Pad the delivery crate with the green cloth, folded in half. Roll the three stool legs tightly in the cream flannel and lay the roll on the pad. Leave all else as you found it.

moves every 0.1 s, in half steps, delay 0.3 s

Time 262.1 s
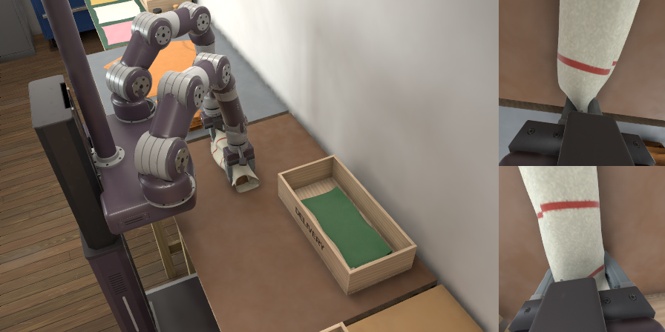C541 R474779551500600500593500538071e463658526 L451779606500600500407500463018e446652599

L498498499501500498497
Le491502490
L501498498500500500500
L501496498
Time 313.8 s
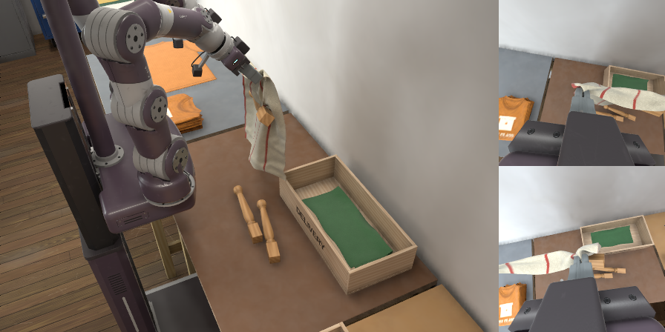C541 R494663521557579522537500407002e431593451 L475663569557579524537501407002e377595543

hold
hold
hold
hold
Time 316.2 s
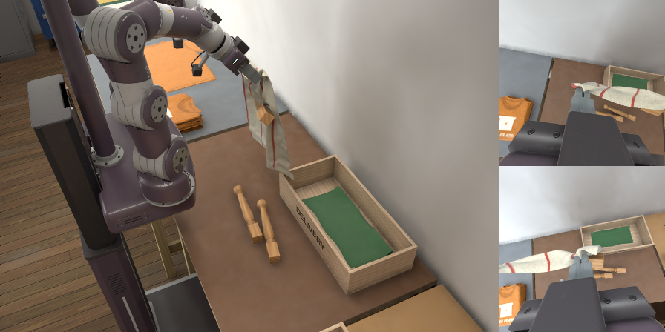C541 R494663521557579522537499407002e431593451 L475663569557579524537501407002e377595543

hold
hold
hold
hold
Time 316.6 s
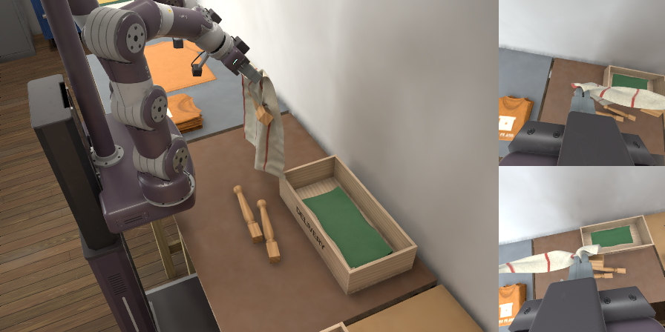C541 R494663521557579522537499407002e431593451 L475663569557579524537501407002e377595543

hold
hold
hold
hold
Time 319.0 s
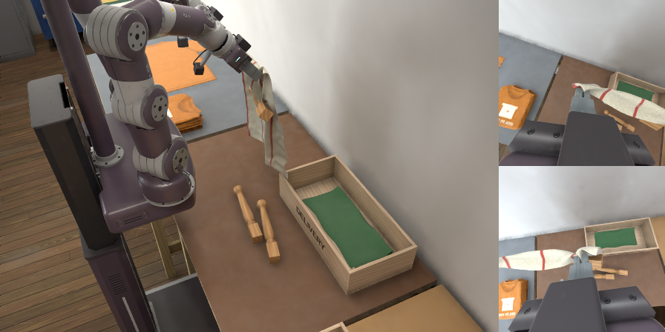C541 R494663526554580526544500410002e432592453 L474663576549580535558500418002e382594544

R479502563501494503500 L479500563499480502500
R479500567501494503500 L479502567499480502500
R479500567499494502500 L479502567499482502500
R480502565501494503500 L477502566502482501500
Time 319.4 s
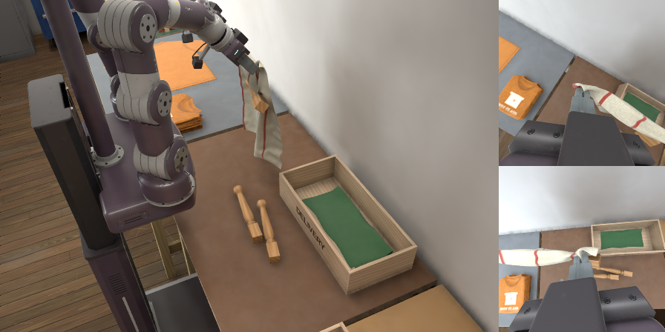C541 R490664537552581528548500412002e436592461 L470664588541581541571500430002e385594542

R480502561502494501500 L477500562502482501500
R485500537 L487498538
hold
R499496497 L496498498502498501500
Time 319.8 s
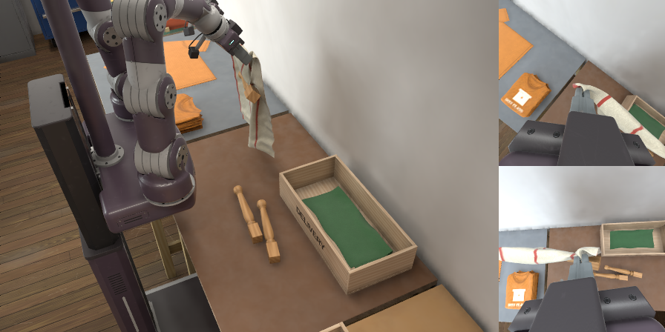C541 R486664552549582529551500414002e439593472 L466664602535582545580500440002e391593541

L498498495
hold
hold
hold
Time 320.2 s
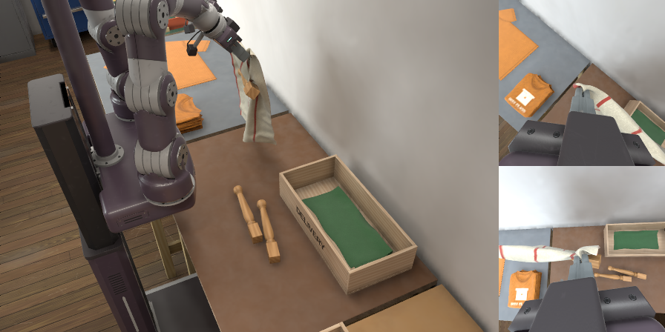C541 R485664553549582530552500415002e439593473 L465664604534582547581500441002e391593542

hold
R502498496 L501498498
R502498494 L502498496
hold
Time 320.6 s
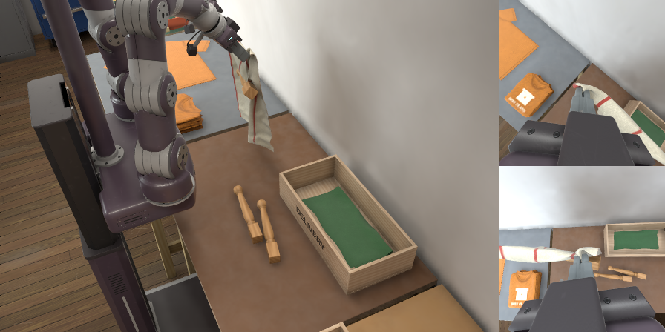C541 R485664553549582530552500415002e439593473 L465664604534582546581500441002e391593542

hold
hold
hold
hold
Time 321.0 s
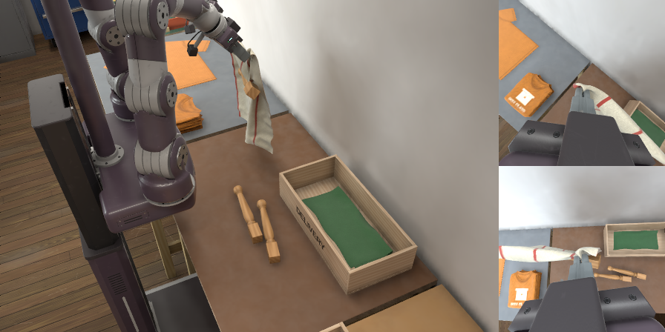C541 R486664553549582530552500415002e439593473 L465664604534582547581500441002e392593542

hold
B497500500
B489501500
R497496497 L497496497 B476502499
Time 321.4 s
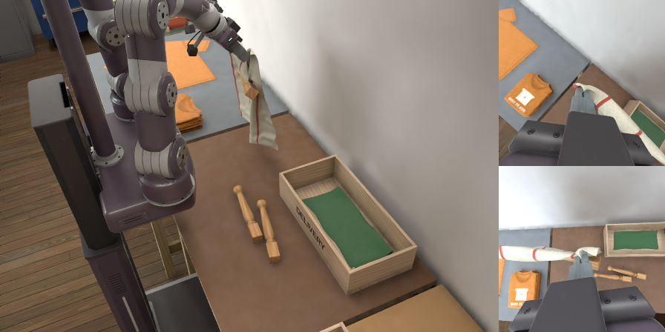C541 R486664553549582530552500415002e439593473 L465664604534582547581500441002e392593542

B462503499
B451504499
B444505499
B440505499
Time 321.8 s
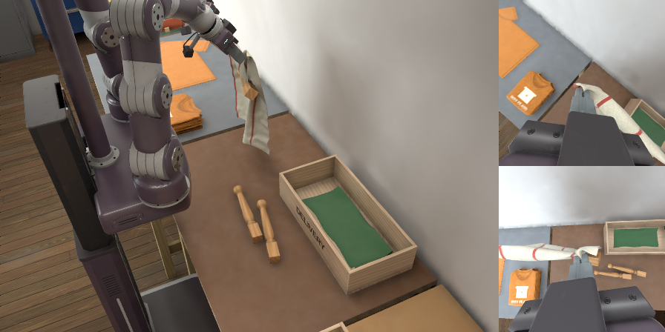C541 R478665550549582530552500414002e430593469 L458665601533582546581501441002e382593538

B439505499
B441505499
B447504499
B456503499
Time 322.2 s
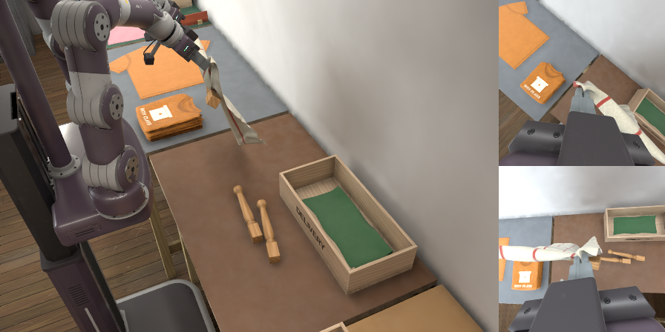C541 R452664542550582530552500414002e406593462 L432664593534582546581500441002e358593531

B468503499
B481502500
hold
hold
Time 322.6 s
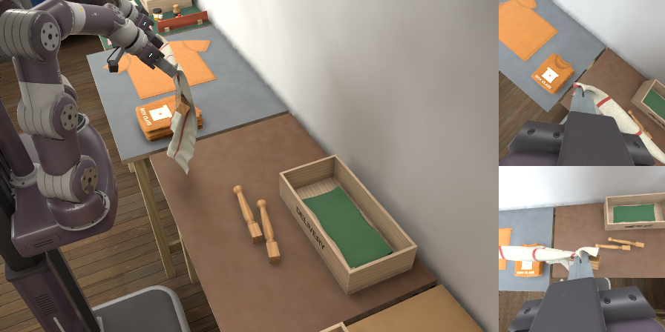C541 R432663535550581530551500414002e387593456 L413664586535582546580500440002e340593526

hold
hold
hold
hold
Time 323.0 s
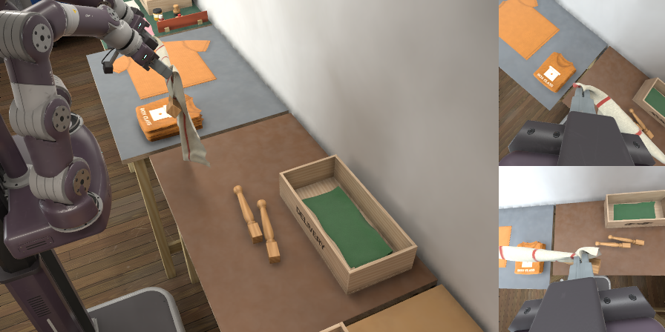C541 R433664536549582530551500414002e385593456 L413665587534582546580500441002e338593525

hold
hold
hold
hold
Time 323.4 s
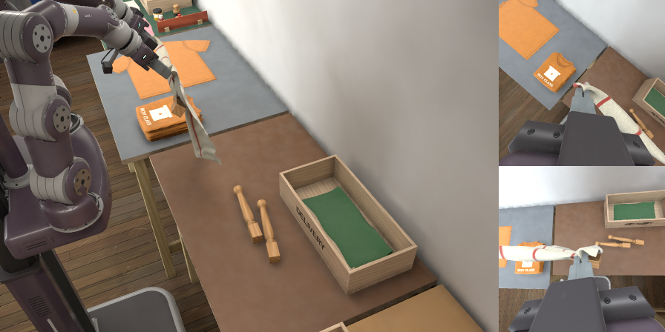C541 R432664536550582530551500414002e385593456 L412664587534582546580500441002e338593525

hold
hold
hold
hold
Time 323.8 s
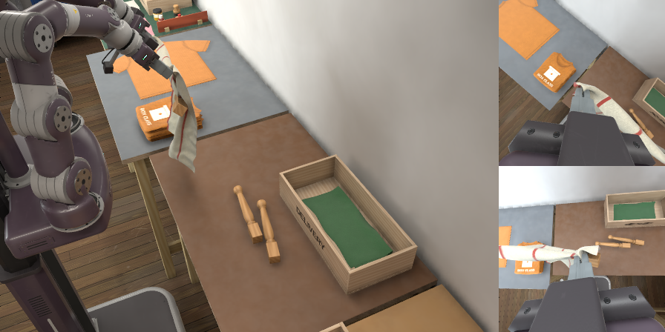C541 R432664536549582530551500414002e385593456 L413664587534582546580500441002e338593525

R504522501499500502500 L502522501
R509548504 L507546503497500501500
R519558507499500502500 L516556509
R526556510499498502500 L525554512
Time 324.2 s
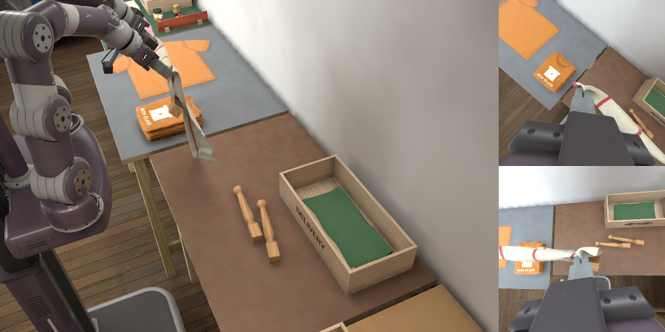C541 R432666536549582529551500414002e386593457 L413666587534582546580500441002e339592526

R538556513499498502500 L535556514499500502500
R545556516499500502500 L543556515
R549556517 L550556516498500499500
R551554518500500500500 L552554516498500499500
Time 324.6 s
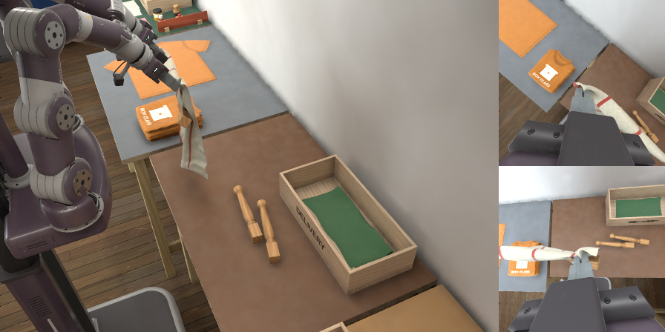C541 R438679538547583529552500414002e390596465 L418679590533583545580500441002e350592533

R551554518500500500500 L551554518
R551554518500500500500 L551554518500500500500
R549554517500500500500 L551552518
R550552516 L549550517500500500500
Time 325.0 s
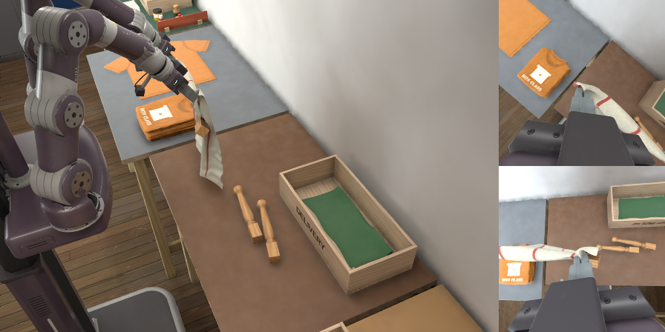C541 R449692543546584527551500414002e398601476 L429692594532584543580500441002e367595542

R548550515500498500500 L547550517
R545550516 L547548517498500499500
R545548516502500501500 L547546517
R547548517 L547546517
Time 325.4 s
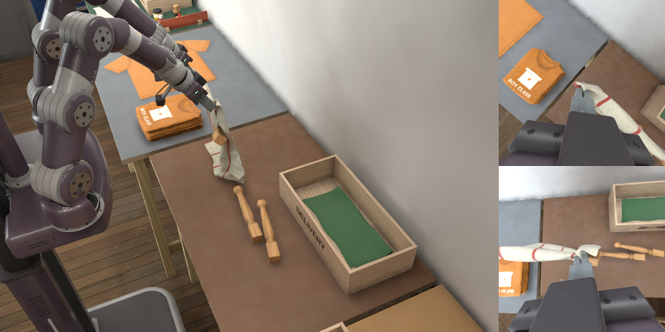C541 R460704547545585527552499414002e407610485 L440704598531585543580501441002e382603550

R547548517500500500500 L546546514500500500500
R545546516 L545546516
R546546514500500500500 L547544517
R545546516 L547544517
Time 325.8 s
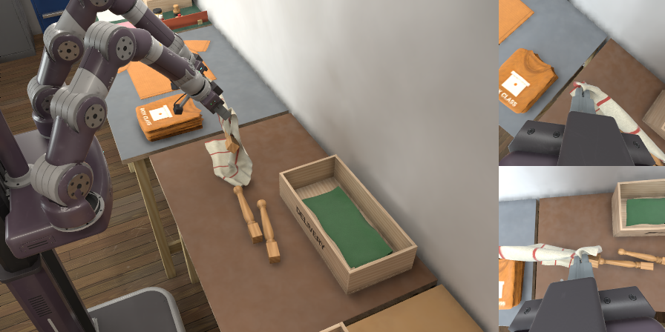C541 R470715551544586527552500414002e415619492 L450715602530586541580500441002e393612556

R545546516500500500500 L547546517500500500500
R545548516 L547546517
R548548515 L547546517
R543544515502500501500 L543542515500500500500
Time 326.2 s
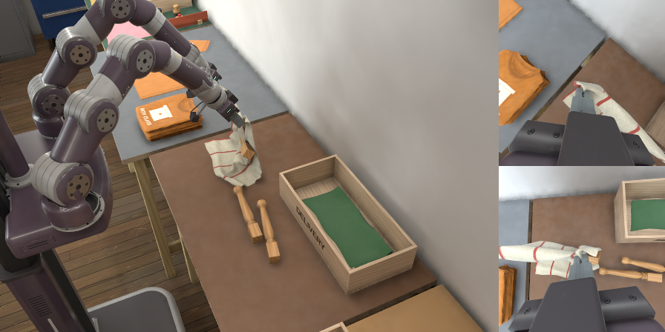C541 R480726555543586526552500414002e423631497 L460726606530586541580500441002e403624560

R527524508 L527524507
L508504501501500498500
L499494497
R495496496
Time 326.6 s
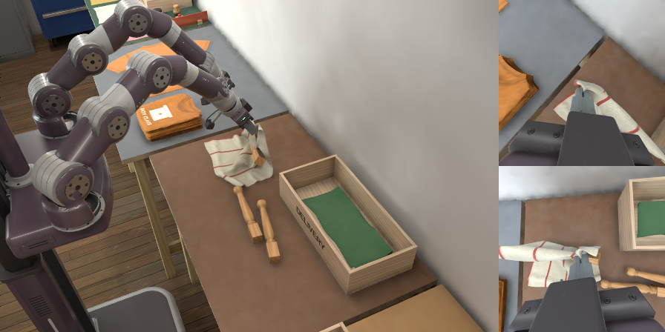C541 R489736559542587526551500414002e429642500 L468736610529587540580501441002e410634563

hold
hold
hold
hold
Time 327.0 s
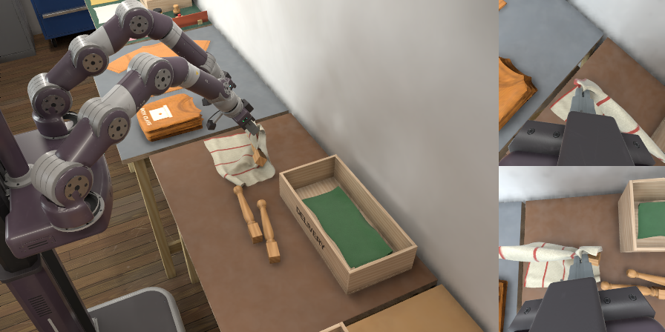C541 R488736558543587526551500414002e429642500 L468735609530587540580500441002e410634563

hold
hold
hold
hold
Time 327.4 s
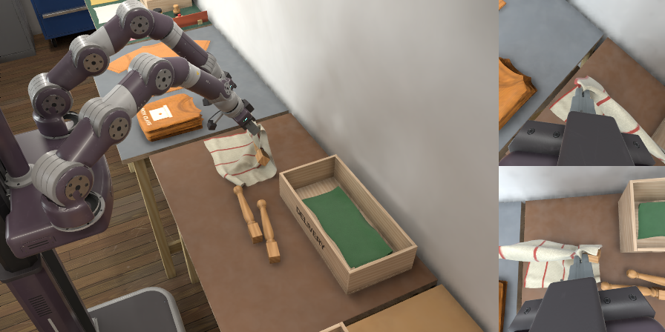C541 R489736558543587526551500414002e429642500 L469736610530587540580500441002e410634563

hold
hold
hold
hold
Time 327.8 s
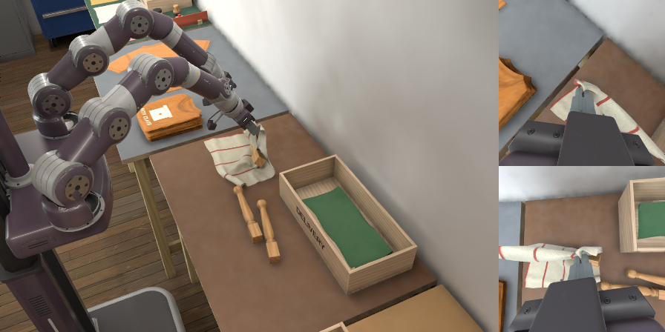C541 R489736559543587526551500414002e429643500 L469736610530587540580500441002e410634563

hold
hold
hold
hold
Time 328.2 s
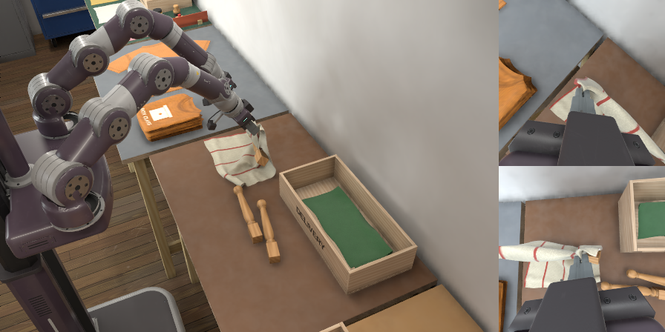C541 R489736558543587526551500414002e429643500 L469736610530587540580500441002e410634563

hold
hold
R495498496 L495496496 B501500500
R493498495 L493496495 B502500500
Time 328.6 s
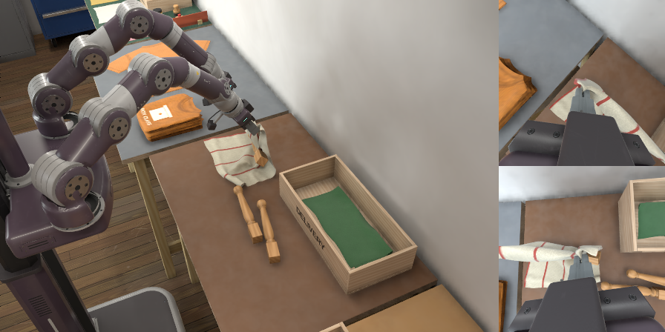C541 R489736559543587526551500414002e429643500 L469736610530587540580500441002e410634563

R491496494 L491498494 B504500500
R490496494 L490500494 B505500500
R488498493 L488498493 B506500500
R486498492 L484498491 B507500500
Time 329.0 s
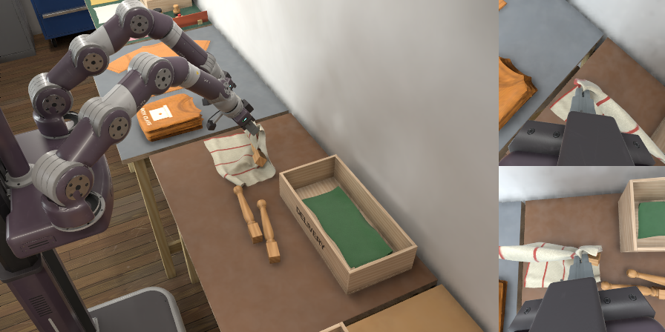C541 R488736558543587526551500414002e429642501 L468735609530587540580500440002e410634563

R482498491 L482498491 B508500500
R480498490 L480498490 B509500500
R478498489 L478498489 B511500500
R477496489 L476498490 B512500500
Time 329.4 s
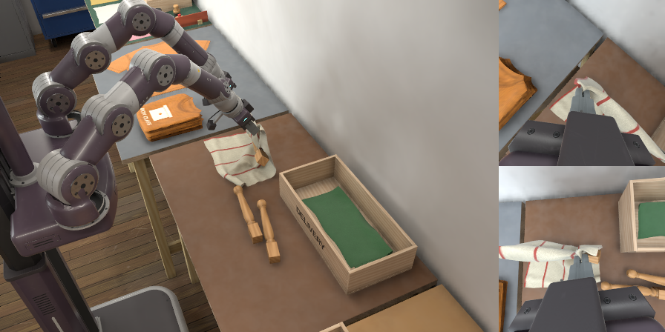C541 R488736558543587526551500414002e431640501 L469735609530587540580500440002e412632564

R477500489 L474498490e490492498 B512500500
R475498488 L473498487 B513500500
R471498486 L471498486 B514500500
R471496486 L469498486 B514500500
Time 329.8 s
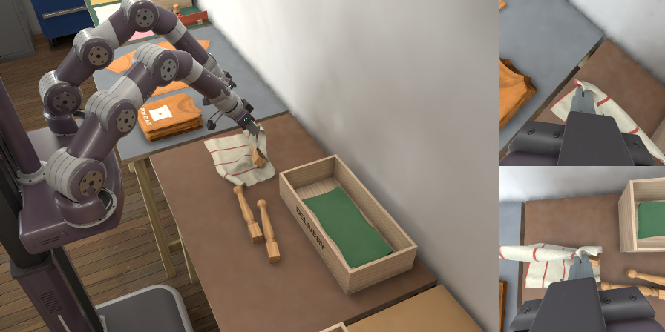C541 R489736559543587526551500414002e433637503 L469735610530587540580500440002e414630565

R469500486 L469500486 B515499500
R467498485 L468498487 B516499500
R470498484 L467498485 B516500500
R470498484e487484499 L467500485 B516500500
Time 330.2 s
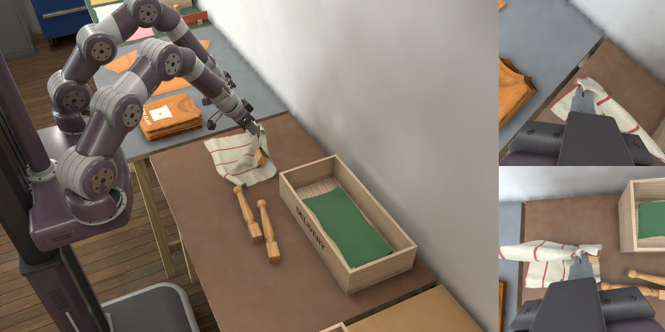C541 R488736558543587526551500414002e436634504 L468735609530587540580500440002e417628566

R465498486 L465500486 B517500500
R465498486 L465498486 B517500500
R467500485 L465498484 B517500500
R465498484 L465498484 B517500500
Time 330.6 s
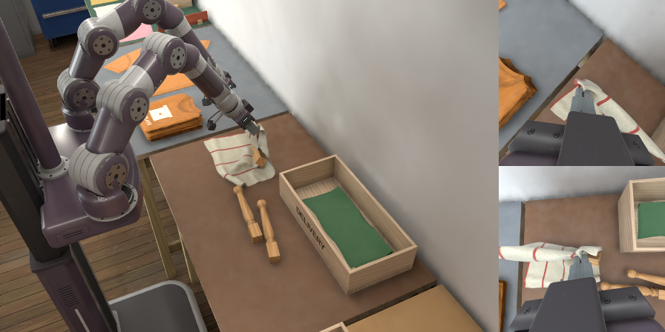C541 R488735558543587526551500414002e439631506 L468735609530586540580500441002e420626567

R465498484 L465500484 B517500500
R468498483 L467500487 B517500500
R468500483 L467498487 B517500500
R469500486 L468498487 B516500500
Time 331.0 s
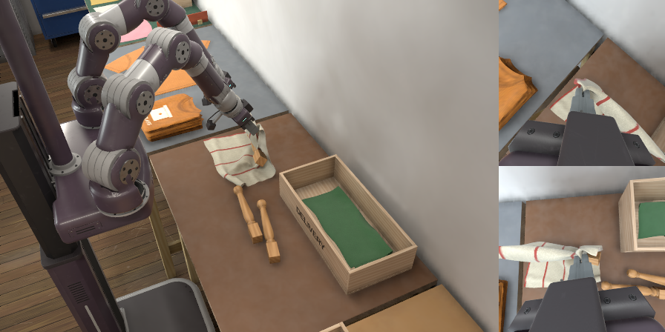C541 R488735558543587526551500414002e442629507 L468735609530587540580500440002e422624568

R469498486 L469498486 B515499500
R469498486 L469498486 B515499500
R471498486 L471498486 B515500501
R473498487 L472498489 B514500501
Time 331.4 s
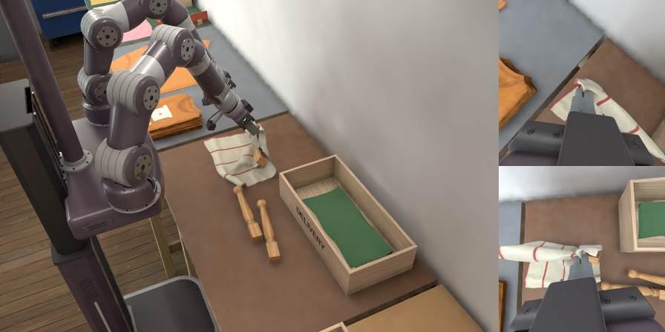C541 R488736558543587526551500414002e444628508 L468735609530587540580500440002e424623569

R474498490 L474500490 B513500500
R475498488 L475498488 B513500500
R477498487 L477498489 B512500500
R480498490 L478498489 B511500500
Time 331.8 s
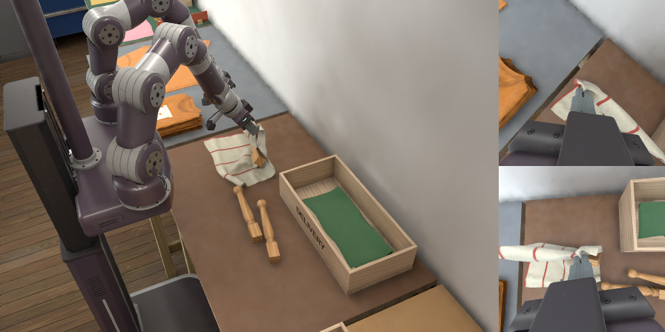C541 R488736558543587526552500414002e446627508 L468735609530587540580500441002e425623569

R482498491 L481498493 B509500500
R482498491 L481498493 B508500500
R483498493 L483498493 B508500500
R487498495 L486498492 B507500500
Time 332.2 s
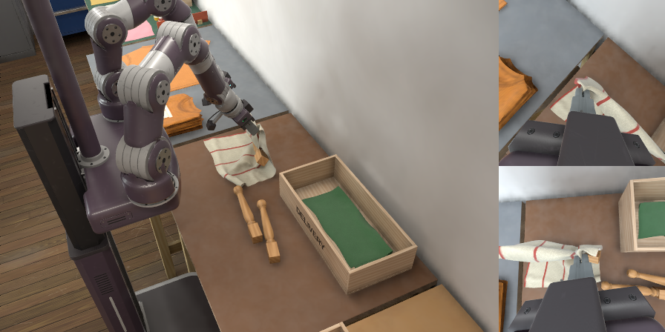C541 R488736558543587526551500414002e448627509 L468735609530587540580500441002e427622570

R491498494 L490498494 B505500500
R491498494 L491498494 B504500500
hold
R495498496 B501500500
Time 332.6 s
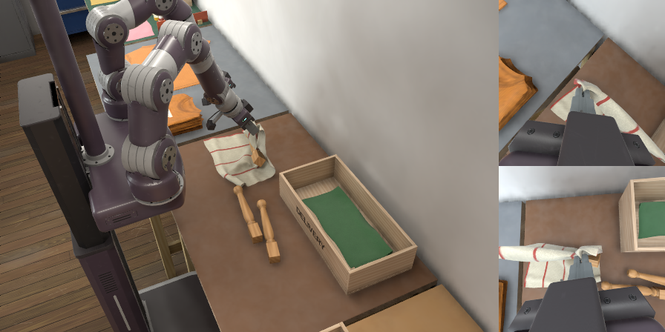C541 R488736558543587526551500414002e449626509 L468735609529587540580500441002e428622570

L497498497
R499496497
hold
hold
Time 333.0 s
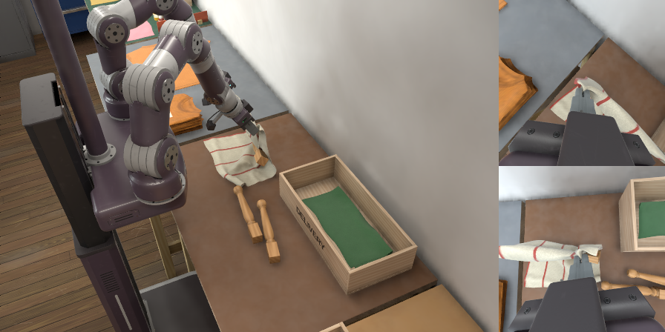C541 R488736558543587526552500414002e449626509 L468735609529587540581500441002e428622570

hold
hold
hold
hold
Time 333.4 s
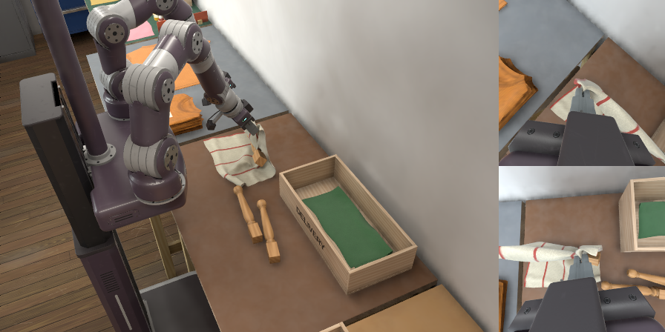C541 R488736558543587526551500414002e449626509 L468736609529587540580500441002e428622570

hold
hold
hold
R517514505499500502500 L518514503497500501500
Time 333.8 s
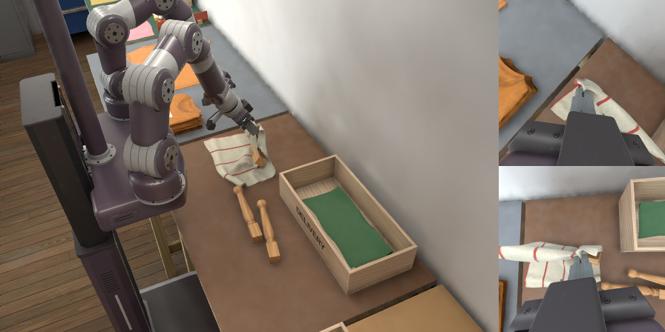C541 R488736558543587526551500414002e449626509 L468735609529587540581500441002e428622570

R537532510499500504500 L537532510497502503500
R548540515498500506500 L546540514496502505500
R550538516498500506500 L548538515495502502500
R546536514498500506500 L547536512495502502500
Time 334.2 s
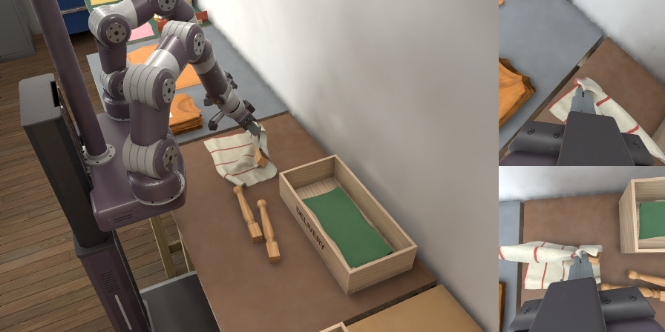C541 R492739559541588525551500414002e453629512 L472739610529588539580500440002e433625573

R542536513497500503500 L545534511497504503500
R542536513497500503500 L545536511497504503500
R544536513499500504500 L544536513495502502500
R544536513499500504500 L544536513
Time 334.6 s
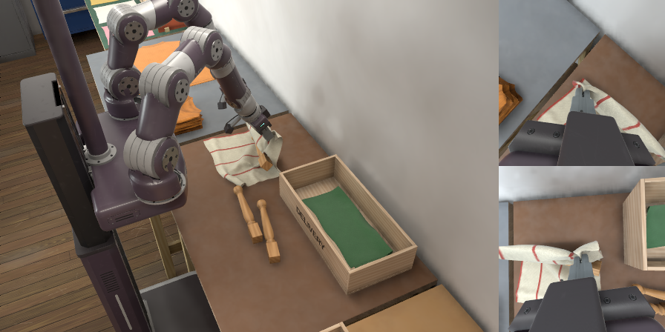C541 R502748563538590522551500414002e462637518 L482748614526590535579501439002e443632578

R542536513 L542534513
R540534512 L539534511500502500500
R539534511 L537534510
R536534512 L539534511
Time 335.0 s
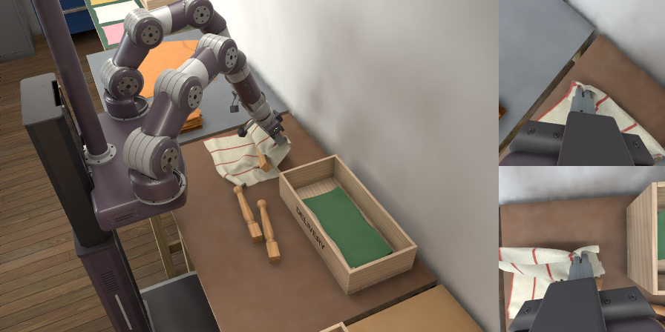C541 R512756566535591520551500414002e470645522 L492756618525591532579500438002e452641583

R536534512 L539532511
R538534513 L539532511
R538534513 L537532510
R534530511 L533530509
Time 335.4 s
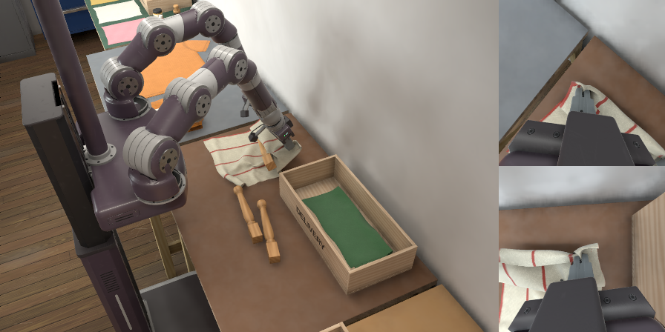C541 R520764569535591520551500414002e475655524 L500764620525592532578500438002e459649586

R530526510 L531526508
R527524509 L529524507
R523522507 L526520506
R514512503 L514510503
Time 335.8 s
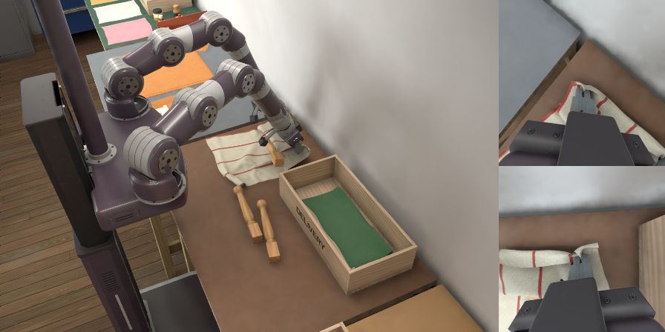C541 R528772572535591520551500414002e479666524 L507772623525591532578500438002e463658587

L503502499
hold
hold
hold
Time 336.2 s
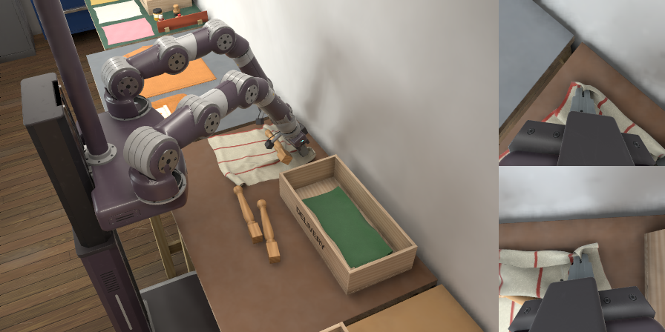C541 R531775573535591521551500414002e480671523 L511775624525591532578500437002e464663587

hold
hold
L494496498
hold
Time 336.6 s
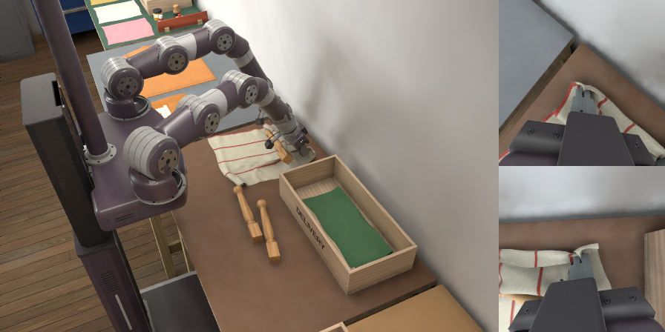C541 R531775573535591521551500414002e480671523 L511775624525591532578500437002e464663587

hold
hold
hold
R510498502501500498500 L510498502503500499500
R523498507503500497500 L521498506503500497500
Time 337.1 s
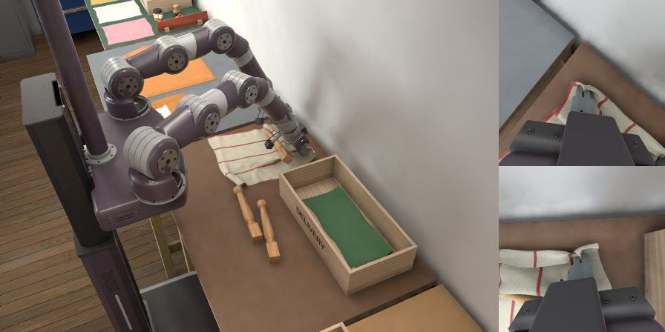C541 R531775573535591521551500414002e480671523 L511775624525591532578500437002e464663587

R529500509504502495500 L527500507504500495500
R529498509504500495500 L529500507506500496500
R529498509502500494500 L529498509506498496500
R529498509505500493500 L527498509506500496500
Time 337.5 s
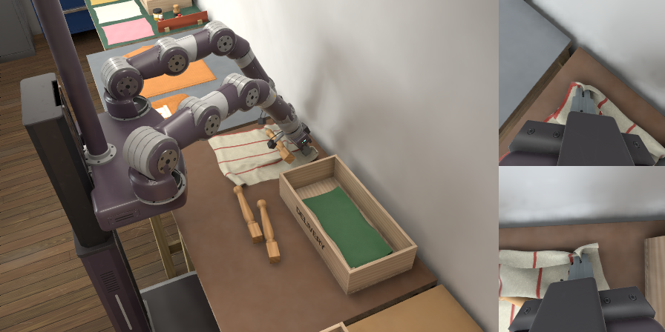C541 R535775575537590522550500414002e481675523 L515775626527590533578500437002e465665587

R529498509505500493500 L529498509506500496500
R527498509504500495500 L527498509504500495500
R514498503501500496500 L516498504
R504498500
